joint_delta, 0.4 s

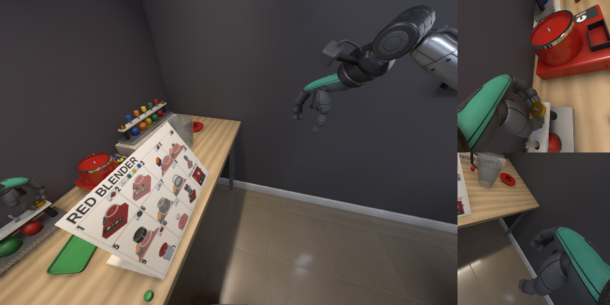R joints 86 61 -58 110 77 -84 31, 497 -217 367, -1 1 -100, 97 26 -1, 63, tips 15 7 125, 24 85 125, 6 85 125, -10 40 66, -22 39 59. L joints -12 60 31 77 70 -60 -17, 406 654 112, 1 -1 -100, -98 -19 -1, 23, tips 16 -28 124, 23 -66 125, 6 -65 125, -10 -43 56, -22 -42 51. Torso joints 321. Base. Head 0 36. Camera 111 0 568, 78 0 -63, 0 -100 0

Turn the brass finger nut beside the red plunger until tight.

R500500500500500500499501t500500500i500500500m500500500r500500500l500500500 L581523446399628444250485t499494498i500503499m500502499r500500500l500500500 B500500500 E499499
